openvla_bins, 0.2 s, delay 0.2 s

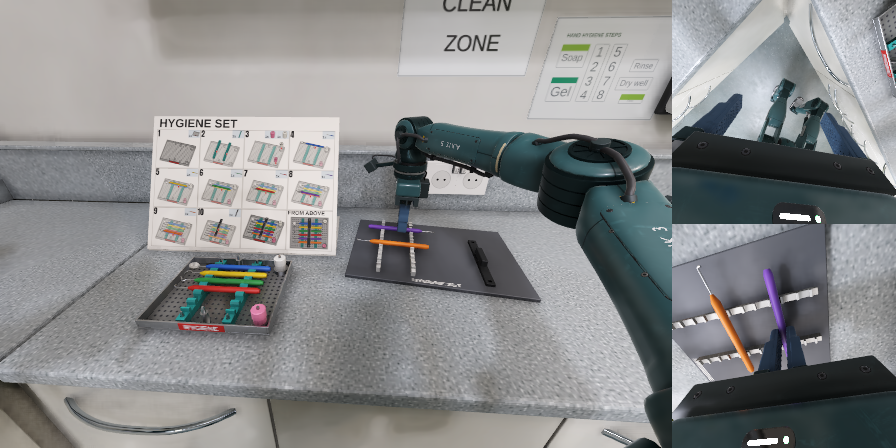R 156 3 643, 0 88 47, 21 -46 86, 9. L -321 115 153, 0 88 47, 80 -28 53, 110. Base. Head -19 28. Camera 1218, 0 -88 -47

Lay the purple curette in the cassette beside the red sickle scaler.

116 123 107 126 101 114 1 128 128 128 128 128 128 255 128 128 128 128 128
